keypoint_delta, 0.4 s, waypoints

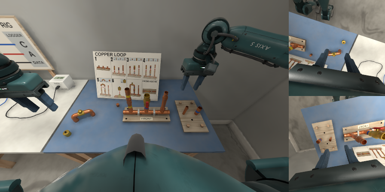R 199 279 324, -3 100 -3, -100 -3 -5, 48. L -339 260 197, -1 100 1, -100 -1 -7, 52. Base. Head -4 46. Camera 500, 0 72 69, 100 0 0

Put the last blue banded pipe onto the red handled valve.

R589543498500500503500501504 L500500500 B500500500 E500500
